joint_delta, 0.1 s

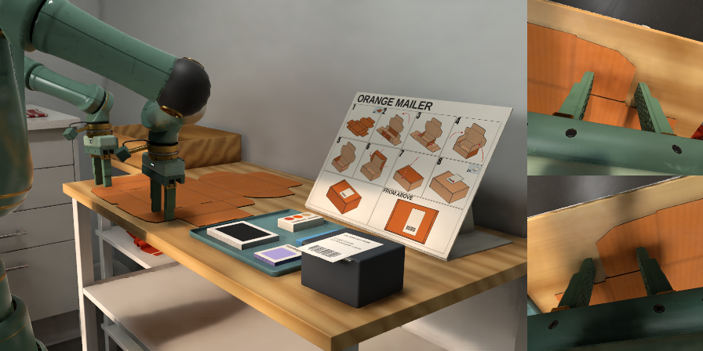R joints 67 33 -94 103 88 -87 100, 396 -107 22, 0 8 -100, 0 100 8, 50. L joints 62 53 -88 108 89 -81 81, 396 234 22, 0 -9 -100, 0 100 -9, 50. Torso joints 363. Base. Camera -161 -1230 375, 58 79 -22, 80 -59 0

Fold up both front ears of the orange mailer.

R487487499480483512493500 L488487498484482513497500
